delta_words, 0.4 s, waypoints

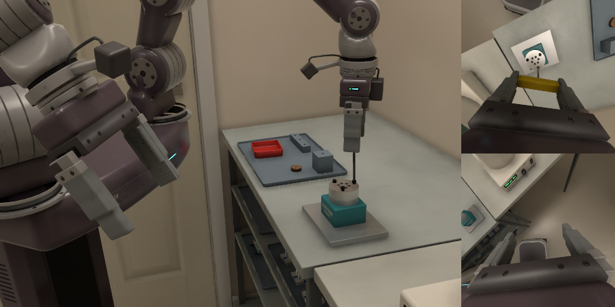R -109 223 434, 48 87 -10, -34 8 -94, 94. L 216 317 813, -1 100 0, 35 0 94, 75. Base. Camera 503, -3 38 92, 100 7 0

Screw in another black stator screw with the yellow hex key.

R right 0 L right 2 down 2 away 3 cw 55 close 10 B500500500
